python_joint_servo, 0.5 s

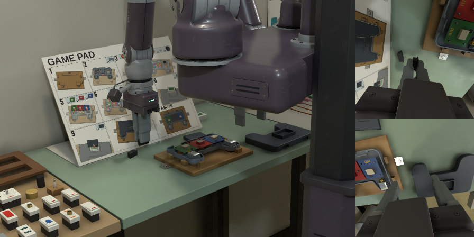R joints 18 34 52 119 -1 -24 -5, 223 -240 76, 0 1 -100, -21 -98 -1, 72. L joints -29 39 54 67 -2 20 -73, 400 6 64, 0 1 -100, -97 23 0, 11. Torso joints 807. Base. Camera -493 962 546, 60 -74 -32, -78 -62 -4
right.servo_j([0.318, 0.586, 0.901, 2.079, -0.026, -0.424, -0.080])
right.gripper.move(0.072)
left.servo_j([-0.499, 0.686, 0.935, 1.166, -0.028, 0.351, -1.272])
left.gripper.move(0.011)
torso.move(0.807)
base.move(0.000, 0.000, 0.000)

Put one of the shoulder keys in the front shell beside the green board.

right.servo_j([0.864, 0.633, 0.962, 2.055, -0.002, -0.507, -0.659])
left.servo_j([-0.727, 0.693, 0.931, 1.170, 0.004, 0.348, -1.075])
left.gripper.move(0.007)
